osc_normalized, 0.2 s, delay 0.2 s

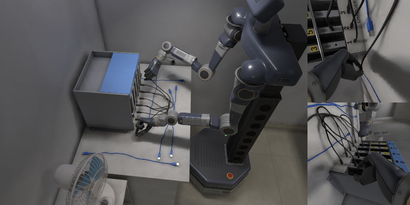R 585 -165 144, 72 10 -68, -9 99 5, 9, tips 15 30 124, 15 64 125, 6 44 74, -10 41 66, -21 39 59. L 585 214 51, 57 59 -58, -73 68 -2, 1, tips 15 -36 125, 16 -58 126, 7 -44 66, -10 -42 59, -22 -40 53. Base. Camera 391 948 1234, 8 -63 -77, -99 -11 -2

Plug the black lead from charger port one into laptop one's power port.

[-0.005, -0.018, 0.008, 0.000, 0.000, 0.000, 0.81, 0.000, 0.000, 0.000, 0.000, 0.000, 0.000, 0.000, 0.000, 0.000, 0.000, 0.000, 0.000, 0.000, 0.000, 0.000, -0.042, -0.228, 0.181, 0.012, -0.012, -0.224, 1.00, -0.008, -0.012, -0.006, 0.000, 0.006, -0.007, 0.000, 0.000, 0.000, 0.000, 0.000, 0.000, 0.000, 0.000, 0.000, 0.000, 0.000, 0.000]
